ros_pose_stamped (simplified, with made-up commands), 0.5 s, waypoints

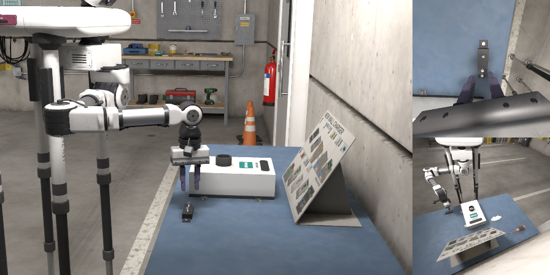R 594 -199 86, 0 1 -100, -89 -46 -1, 30. Base. Camera 1006 -1517 584, -26 94 -24, 96 27 1
pose: {position: {x: 0.5943, y: -0.1987, z: 0.0864}, orientation: {x: -0.855, y: 0.518, z: 0.001, w: 0.005}}
gripper: {position: 0.0297}
base: {forward: 0.0000, left: 0.0000, turn_left: 0.000}

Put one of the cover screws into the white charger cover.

pose: {position: {x: 0.5944, y: -0.1982, z: 0.0532}, orientation: {x: -0.850, y: 0.527, z: -0.001, w: 0.004}}
gripper: {position: 0.0299}
base: {forward: 0.0003, left: 0.0000, turn_left: 0.000}
